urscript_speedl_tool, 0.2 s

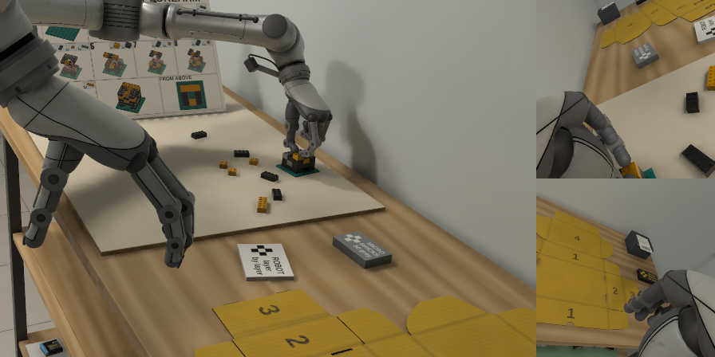R -117 319 598, 0 100 0, 100 0 -2, 104, tips 9 -10 133, 25 112 135, 7 113 135, -11 113 131. L 107 549 1429, -6 99 -10, -64 4 76, 2, tips 18 -38 122, 20 -63 123, 7 -49 68, -11 -47 60. Base. Camera 598, 3 39 92, 100 -8 0

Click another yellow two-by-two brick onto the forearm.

speedl(in_tool([0.000, 0.002, 0.001, 0.00, 0.00, 0.00]), a=5) # right
rq_move(0) # right
set_thumb([0.000, 0.000, 0.000]) # right
set_index([0.000, 0.000, 0.000]) # right
set_middle([0.000, 0.000, 0.000]) # right
set_ring([0.000, 0.000, 0.000]) # right
speedl(in_tool([-0.001, -0.003, -0.023, 0.03, -0.01, -0.06]), a=5) # left
rq_move(255) # left
set_thumb([-0.008, 0.064, 0.035]) # left
set_index([-0.011, -0.053, 0.040]) # left
set_middle([0.000, 0.000, 0.000]) # left
set_ring([0.000, 0.000, 0.000]) # left
set_base([0.000, 0.000, 0.00])
